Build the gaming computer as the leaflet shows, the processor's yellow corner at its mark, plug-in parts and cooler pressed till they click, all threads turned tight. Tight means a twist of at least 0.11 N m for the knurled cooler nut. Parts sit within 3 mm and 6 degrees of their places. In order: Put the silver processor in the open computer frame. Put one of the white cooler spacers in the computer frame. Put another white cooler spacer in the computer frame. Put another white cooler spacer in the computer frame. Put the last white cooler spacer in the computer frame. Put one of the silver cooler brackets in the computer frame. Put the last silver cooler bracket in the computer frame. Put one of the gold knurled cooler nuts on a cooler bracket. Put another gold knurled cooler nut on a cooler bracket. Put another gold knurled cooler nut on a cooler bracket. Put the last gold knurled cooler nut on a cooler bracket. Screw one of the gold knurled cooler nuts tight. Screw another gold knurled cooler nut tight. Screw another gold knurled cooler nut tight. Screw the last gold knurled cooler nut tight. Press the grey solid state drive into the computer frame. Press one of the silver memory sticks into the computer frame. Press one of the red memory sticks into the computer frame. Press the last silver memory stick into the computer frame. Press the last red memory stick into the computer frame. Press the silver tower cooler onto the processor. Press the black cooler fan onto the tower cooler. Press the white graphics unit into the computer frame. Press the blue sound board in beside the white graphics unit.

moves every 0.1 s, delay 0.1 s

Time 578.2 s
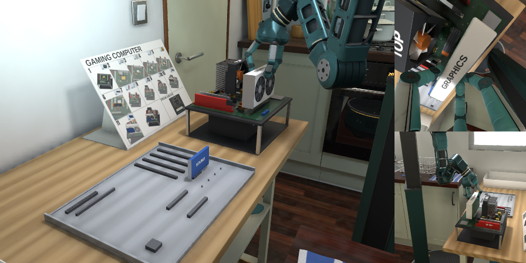C524 R549567506488599491585505447021t500458652i505503652m494504643e582549449

Ri475470468m510492491
Ri475470469m510492492
Ri475470469m510492492
Ri475470469m510492491
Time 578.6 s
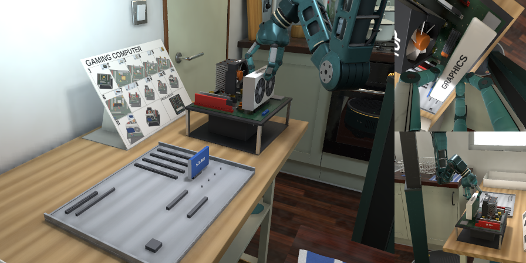C524 R550567506488599494585507448021t500458652i505503652m494504643e582549447

R501497501i475470469m510491491
R501498501500501500500i475470469m510491491
R500499500i476470470m510491491
Ri476470470m510491491
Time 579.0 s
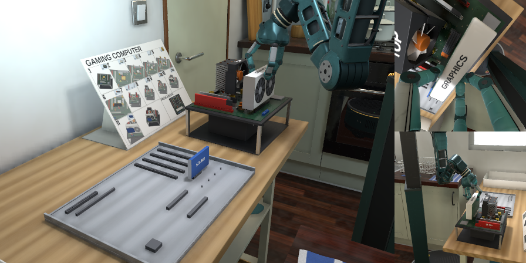C524 R550567506488599493585506447021t500458652i505503652m494504643e582549448

R500499500i476470470m510491491
Ri476470470m510490491
Ri476470471m510490491
Ri476470471m510490491
Ri476470471m510490491
R500500499i476471471m510490491
R500502499i476471471m510489491
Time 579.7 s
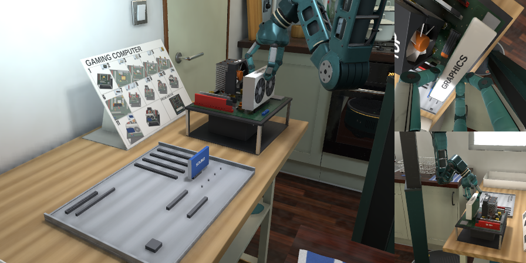C524 R550567506489599493584506447021t500458652i505503652m494504643e582549448

R500504499i477471472m509489491
R500505499i477471472m509489491
R500505500i477471472m509489491
R500506500501500500500i477471472m509489490
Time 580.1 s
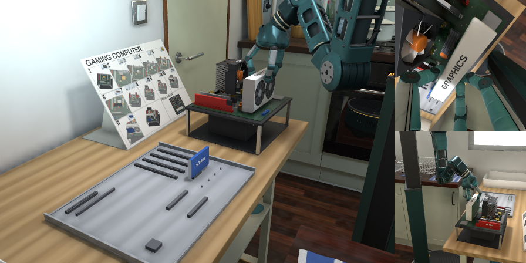C524 R550569506488599493585507447021t500458652i505503652m494504643e583549446

R500508500i477471473m509489491
R500511500i477471473m509488491
R500513500i478471473m509488491
R499514500t500540484i464479463m515492489
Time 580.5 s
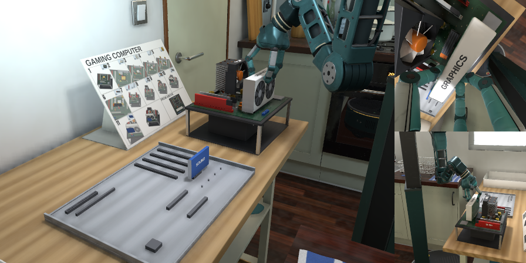C524 R550570506488599495585508447020t500458652i505503652m494504643e583549445

R499516500
hold
hold
hold
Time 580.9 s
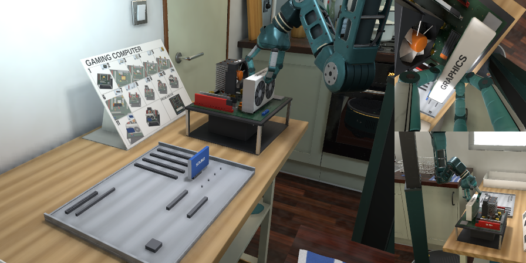C524 R550570506487599497585509447020t500457652i505503651m494503643e583549445

R499508501
R499502501
R499498501
R500495500
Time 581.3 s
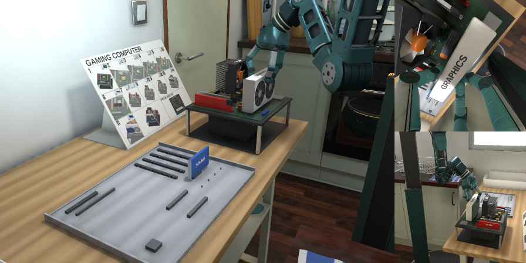C524 R550570506488599495585507447020t500458652i505503652m494503643e583549445

R500495500
R500495500
hold
Ri464479462
R500497500500500500500t500531490i470483473m511493491
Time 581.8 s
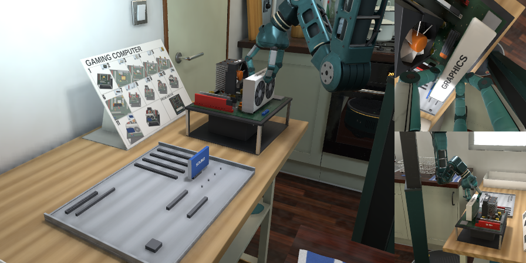C524 R550569506489599494585506447020t500458652i505503652m494504644e583549446

R499499501t500511498i489494493m504498497
R498501501t500499500i501500500m499500500
Rt500499500i501501500m499501500
R497501502t500498500i501501500m498501501
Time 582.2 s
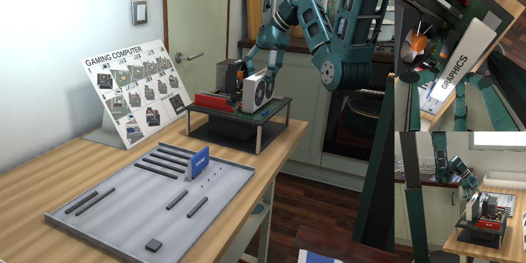C524 R550569506489599494585506447023t500456652i507504653m493504644e583549446

R496502503t500498500i502501500m498501501
Rt500495500i506503499m491505503
R496501504t500491500i517510499m475514507
R495501504t500494500i524514498m469518507
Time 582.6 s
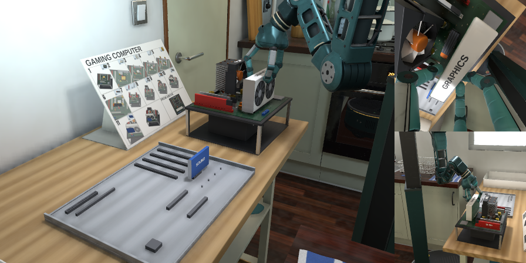C524 R549569506489599494585506447032t500452652i510506652m488507646e582549447

Rt500498500i528516497m480512505
R498501502t500502500i526515496m493504502
R500494500t500504500i512507500
R501486499t500505500i500500502
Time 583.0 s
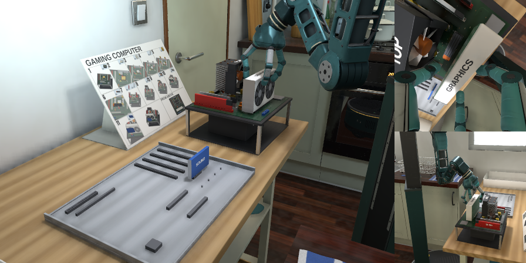C524 R548569508489599494585506447076t500449652i540523649m464521652e582549448

R501483499t500505500i493496503
R500484500t500504500
R499491500t500504500
Rt500504500
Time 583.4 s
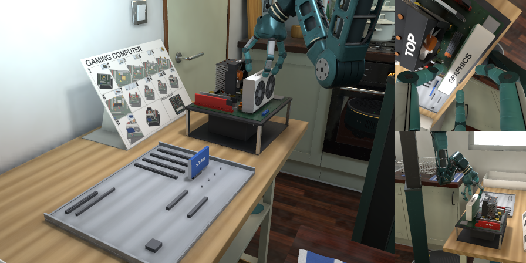C524 R548563507489599494585506447068t500454652i536521652m465520652e581549451

Rt500505500
R501500499
R500497499501499501500i498499500m502499500
R498487499504494505500t500506500i493496500m507496500
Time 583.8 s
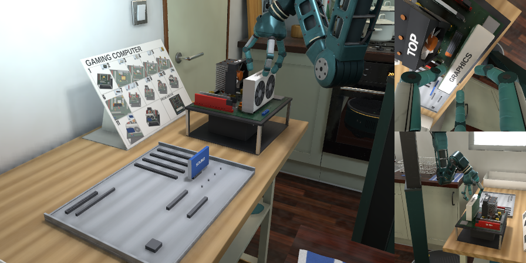C524 R548562507489599494585506447064t500459653i535520652m465520652e581549452

R496476496508487509500t500512500i490494500m510494500
R490472490513478512500t500512500i490494500m510494500
R484476483517471514500t500512500i490494500m510494500
R480487477520468513500t500511500i490494500m509495500
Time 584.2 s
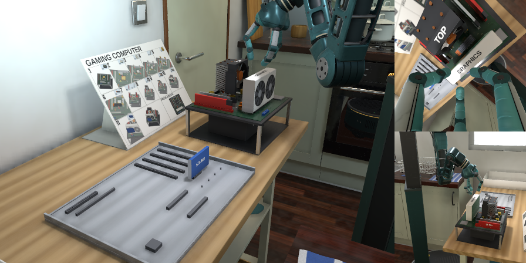C524 R544553505476597504592524471041t500471653i525514652m475514652e582549452

R479498476522468511500t500509497i490494496m510494496
R480506477524468509500t500502500i499500500m501499500
R481509478525468507500t500501500i499499500m502499500
R483510480526468504500t500512495i486492493m514492493
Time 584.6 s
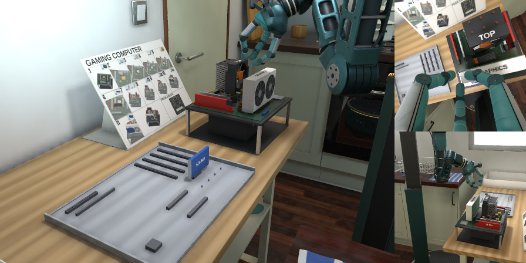C524 R535552495457588519589538525023t500480652i517510651m483510651e584550440

R484510482527469502500t500501501i500500501m500500501
R484510483528470500500t500503499i496498499m504497498
R485509484528471498500t500494503i507504504m493504504
R486509484529471497500m495503502
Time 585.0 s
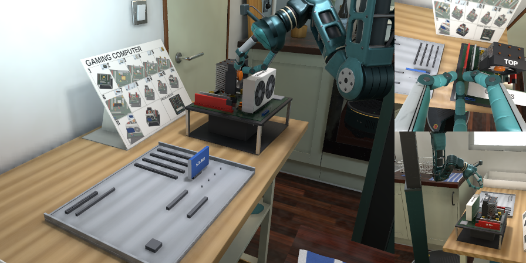C524 R528556488445577530566519572012t500485651i512507650m488507650e587549430

R486509485529471495500
R487509486529472494500i502501501
R487508487530473493500
R487508488530473492500
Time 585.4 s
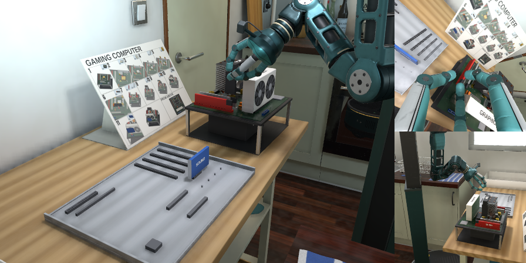C524 R522560482436568537532479593021t500481652i516509652m483510652e590548426

R488507489530473490500
R488507489529474489500
R488508490529474489500
R489508491528473488500
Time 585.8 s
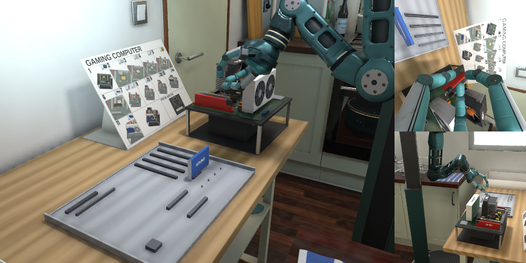C524 R517563477431561539491439579022t500481652i517510652m483510652e595548427

R490507491528473487500
R489507491528473487500
R489508491527474486500
R490508491527474485500
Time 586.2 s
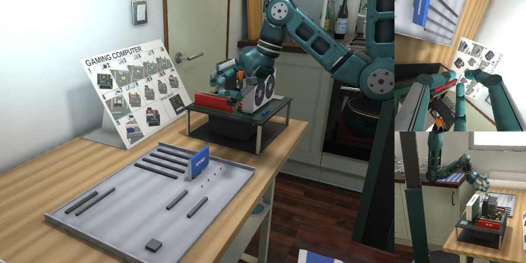C524 R512566474427559535454420538022t500481652i517510652m483510652e597548431

R490507491526473485500
R489507490525472485500
R489507489525472484500
R488508488524472483500
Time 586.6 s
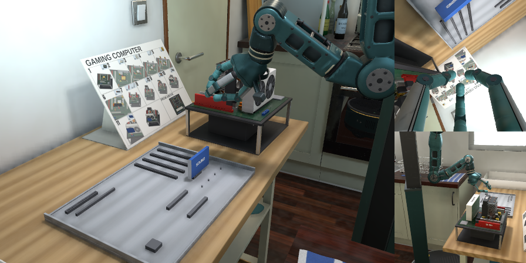C524 R508569469428563529432428485022t500481652i517510652m483510652e596549436

R488508487522472482500
R488509485521471480500
R487509483519470479500
R486510481516470478500
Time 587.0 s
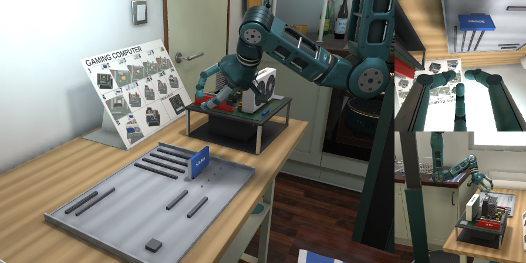C524 R503573463436574522433460437022t500481652i517510652m483510652e590549439

R487513481514470476500
R488517480511470475500
R489520480507470473500
R491523482503472471500
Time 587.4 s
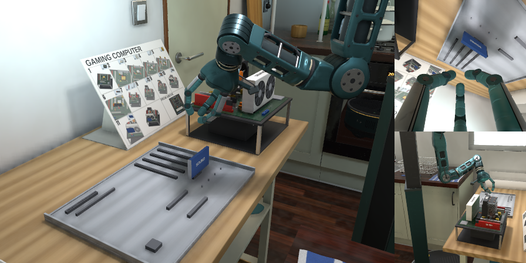C524 R498580455458590513460494409022t500481652i517510652m483510652e578549438

R493525484499474471500
R496523488496479474500
R498518492496485480500
R500510496497492489500
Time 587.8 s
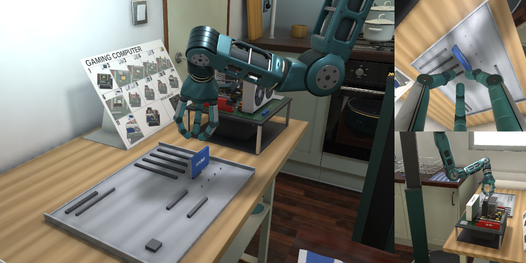C524 R496590449494600502492501400022t500481652i517510652m483510652e564547437

R501503499499497496500
R501500500
hold
hold
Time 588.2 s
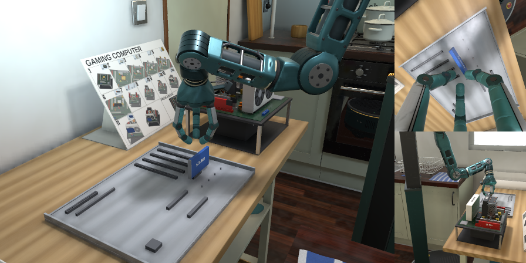C524 R497591448500600500497500400022t500481652i517510652m483510652e560546437

hold
R500515500
R500529500
R500529500
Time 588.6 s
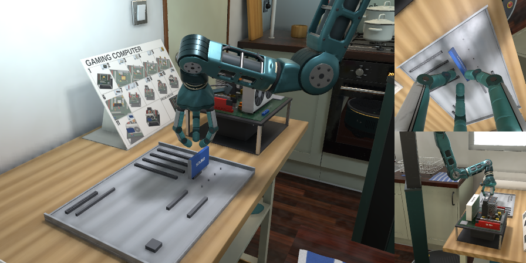C524 R497596448500600500497500400022t500481652i517510652m483510652e561546437

R500521500
R500511500
hold
hold
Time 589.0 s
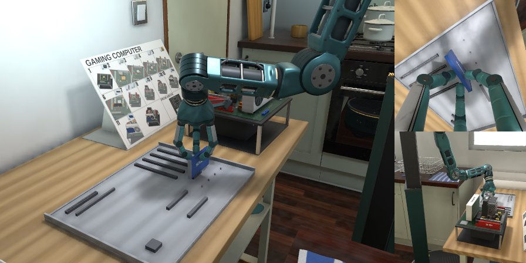C524 R497603448500600500497500400022t500481652i517510652m483510652e562547437

Rt500503500i498499500m502499500
Rt500505500i496498500m504498500
hold
Rt500505500i496498500m504498500
Rt500505500i496498500m504498500
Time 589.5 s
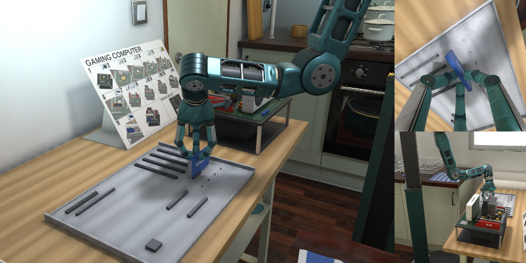C524 R497603448500600500497500400014t500485653i514508652m486508652e562547437

Rt500499500i500500499m504498500
Ri500500499m504498500
Rm505497500
Rt500506497i493496496m507496496
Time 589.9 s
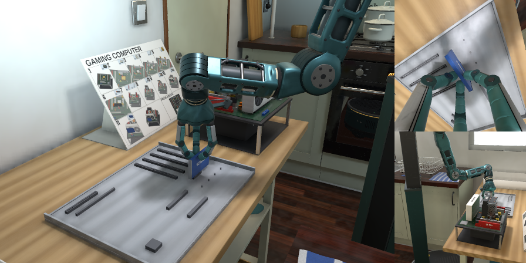C524 R497603448500600500497500400012t500485653i514508653m489506653e562547437

Rt500519490i477487485m521488484
Rt500529482i465480472m532481470
Rt500527480i462478466m534481466
Rt500525482m532481468
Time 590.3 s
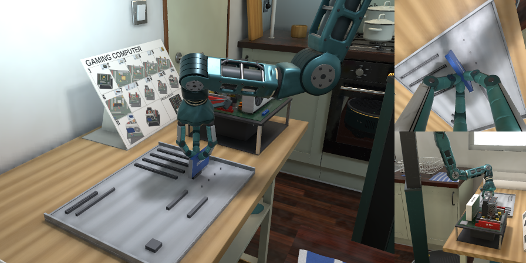C524 R497603448500600500497500400002t500494649i513508652m494503650e562547437

hold
Ri463478467
hold
R499500500
R499500501
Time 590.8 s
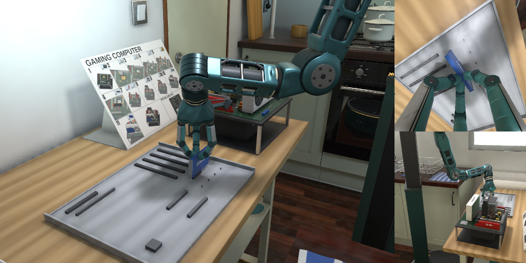C524 R497603448500600500497500400002t500494649i513508651m494503650e562547437

hold
R499500501
hold
hold
R499499500
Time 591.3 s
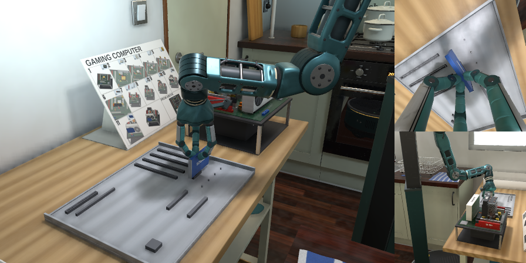C524 R496603448500600500497500400002t500494649i513508651m494503650e561546437

hold
hold
hold
R499486501501499501500
R499470503502499502500
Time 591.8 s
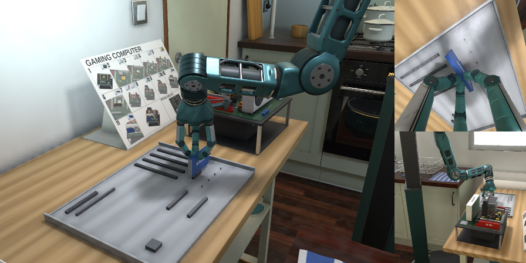C524 R496603448500600500497500400002t500494649i513508651m494503650e561546437

R498455508507499503500
R496446514511499505500
R497441519513499506500
R501442522513499505500
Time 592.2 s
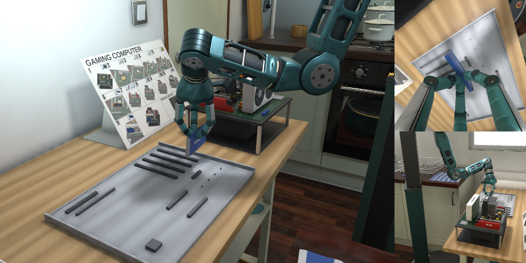C524 R495586452495599509499509400002t500494649i513508651m494503650e561546436

R510447527513499502500
R520453532512500500500
R532463537509501496500
R540471539507502493500
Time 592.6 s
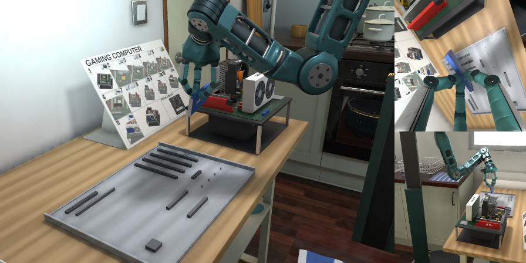C524 R498563463490596526499526404002t500494649i513508651m494503650e561546437

R544475539506502490500
R546476537506503487500
R546476536505504486500
R546477536503504485500
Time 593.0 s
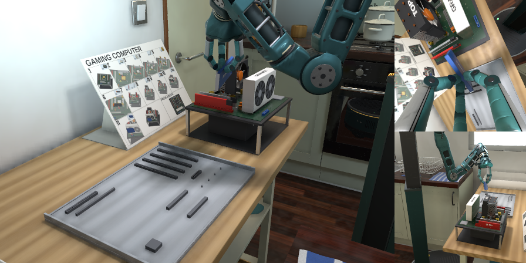C524 R516552479503594534500534406002t500494649i513508651m494503650e564547440

R548479535500504485500
R550482533498505486500
R552494529495505489500
R551510524492504493500
